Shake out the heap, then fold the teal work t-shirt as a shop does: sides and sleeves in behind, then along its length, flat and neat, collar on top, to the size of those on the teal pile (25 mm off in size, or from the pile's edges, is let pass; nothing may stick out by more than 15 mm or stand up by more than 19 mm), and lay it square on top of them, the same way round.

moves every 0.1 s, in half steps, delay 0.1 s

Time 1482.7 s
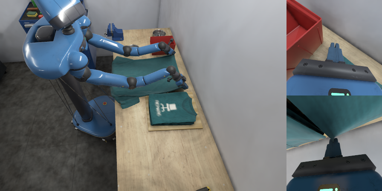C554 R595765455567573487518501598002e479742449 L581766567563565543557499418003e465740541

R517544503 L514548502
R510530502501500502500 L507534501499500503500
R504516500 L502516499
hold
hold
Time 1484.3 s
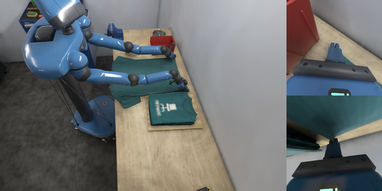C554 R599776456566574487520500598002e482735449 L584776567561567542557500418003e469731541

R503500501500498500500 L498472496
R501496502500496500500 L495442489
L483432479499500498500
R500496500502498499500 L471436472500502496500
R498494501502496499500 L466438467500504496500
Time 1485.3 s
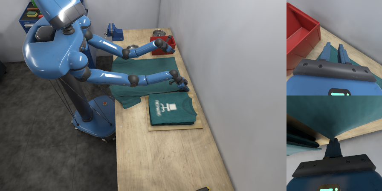C554 R599775457566575490515500599002e482736448 L572748555567563539553497415027e462746536

R498494501 L441454466501506493500
R499494503 L441454466501506493500
R499498503500498500500 L441454466499506494500
R499498503 L444458467499506494500
L465476479
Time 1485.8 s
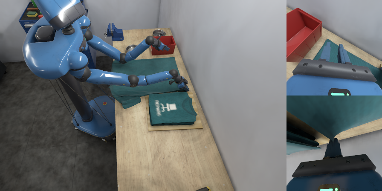C554 R599774457566575491513500599002e482737448 L556735546574558535547493412027e456756532

L488492495
R500498500
hold
hold
hold
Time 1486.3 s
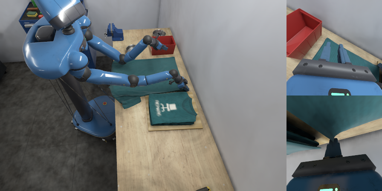C554 R599774457566575491513500599002e482737448 L553733545574558534546493412027e455757531

R497498499
hold
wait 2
R499498498
R498498496 B500498502
R498500492500502500500 B499496505
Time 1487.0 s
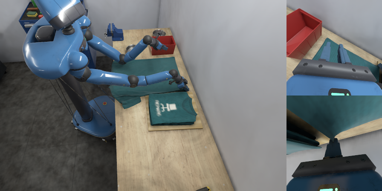C554 R599774457566574491513500599002e481738448 L553733545574558534547493412027e455757531

R499500489500504500500 B497493507
R499500485500504500500 L499498498 B497491509
R498498481500504500500 B496490511
R499498480500506500500 B496489513
R499500480500506500500 B496487514
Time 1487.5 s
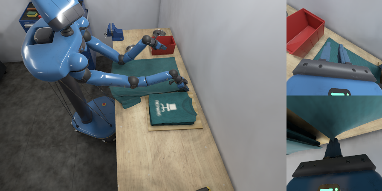C554 R599774456566575491513500599002e482738446 L550733546573558537550493414027e452757529

R499498480500506500500 B496486515
R500500478500506500500 B495486515
R498498479500508500500 B495485515
R497498479500508500500 B495486515
R498500479500506500500 B495487515
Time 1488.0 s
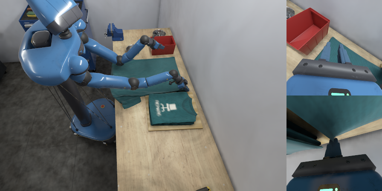C554 R599774456566575491514500599002e483739443 L545733548571557542555493417027e448757525

R499500480499506498500 B495488514
R499498485 B496488512
R499498485500504500500 B497490510
R500500487 B498492509
R500500491500504500500 B498494507
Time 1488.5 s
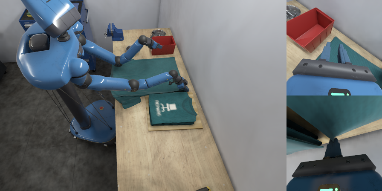C554 R599774455566574491513500599002e483740440 L540733550569557545559493419027e445757523

B498496504
hold
R497498499
R499500498 B500499501
R500502496 B500498503
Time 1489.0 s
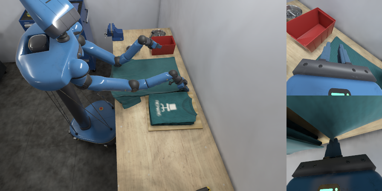C554 R598773455566574491514500599002e483741440 L539733550568557545559493420027e444757522

R501500493500502500500 B499497504
R500498491 B498496504
R498496492500502500500 B498494505
R497498490500504500500 B498494507
R499500489 B498493508
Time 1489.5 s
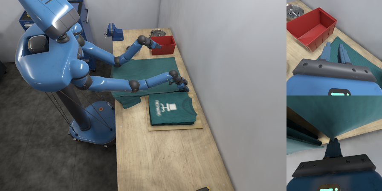C554 R599773455566574491514500599002e483741439 L538733551567557546561493421027e443757521

R499500489500504500500 B497493508
R498500487500504500500 B497492508
R499500485500504500500 B497492509
R499498485500504500500 B497491510
R499498485500504500500 B497490510
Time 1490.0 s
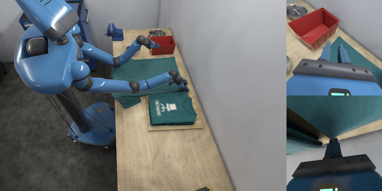C554 R598774455566574491514500599002e484742437 L535733552566557549563493423027e441757519

R499500485500504500500 B497490510
R501500484500506500500 B496490511
R499498485 B496490511
R497496486500504500500 B497490511
R498500483500506500500 B497491510
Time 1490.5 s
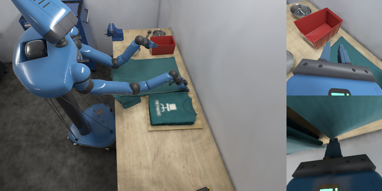C554 R599773454566574491514500599002e485743435 L531733553564558551566493425027e439757516

R499502485 B497491510
R500500487500504500500 B497490510
R500498487500504500500 B497490510
R499498485498504501500 B496492509
R497500486498504501500 B497493509
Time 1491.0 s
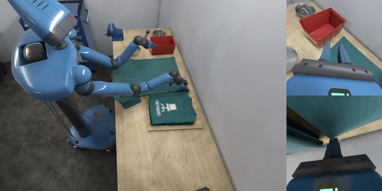C554 R599774454566574491514500599002e486743432 L527733553562558554569493428027e437757514

R497498490500504500500 B498493508
R498500492500504500500 B498493507
R500502491 B498494506
R500500491500502500500 B498495506
R501498493 B498496505
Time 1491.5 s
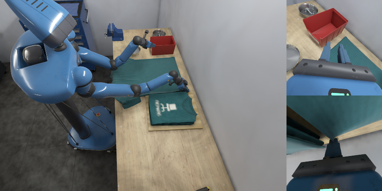C554 R599774454566575490514500599002e486744431 L525733554560558555571493430027e435757512

R500498496499502498500 B498496504
R498498496
B500499501
hold
hold
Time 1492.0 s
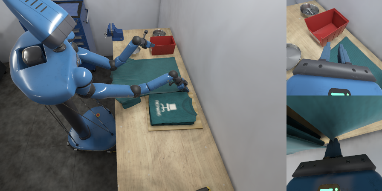C554 R598774453566574490514500599002e486745430 L524733554560557556572493431027e434757511

B500499501
R499496498
R500498496502502499500 B499499501
B499499502
R499500498 B499498502
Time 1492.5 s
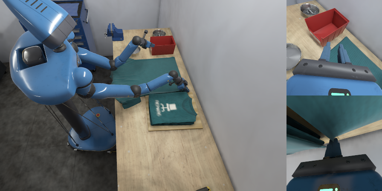C554 R599774453566574490515500599002e487745430 L523733554560558556572493431027e434757510

R498498496 B499497502
B499497503
R499500494500502500500 B499497504
R499500494 B499497503
R500500496498502501500 B499497503
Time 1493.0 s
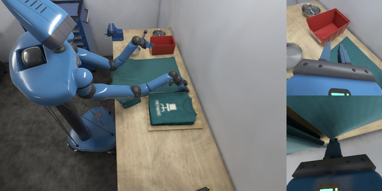C554 R598774453567574491515500599002e487745429 L522733554559558557573493432027e433757510

R499500494 B499497504
R499500494500502500500 B499496504
R499498494 B499496504
R499498494500502500500 B498496505
R498500492 B498495505
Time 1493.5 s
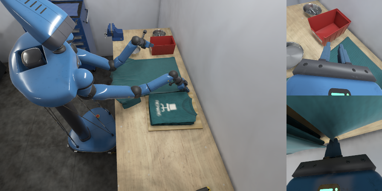C554 R599774453566574490514500599002e487746429 L521733555558558558574493433027e433757509

R498500492500502500500 B498495505
R500500491500504500500 B499495505
R501500493 B498495505
R501498493500502500500 B498495505
R500498491 B498495506
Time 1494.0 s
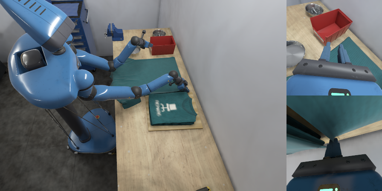C554 R599774453566574490515500599002e488746427 L519733555557558559575493435027e432757507

R497498490500502500500 B499495506
R498500492500504500500 B498495506
R500500491 B498495505
R500500491500502500500 B498495505
R498498492500502500500 B499495505
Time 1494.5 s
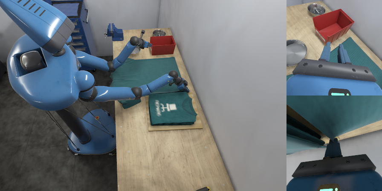C554 R599774453566574490515500599002e488747427 L517733555556558560577493436027e431757505

R498500492500504500500 B498495506
R501500493 B498495505
R501498493500502500500 B498496505
R498496492 B499496505
R499498494500502500500 B499496505
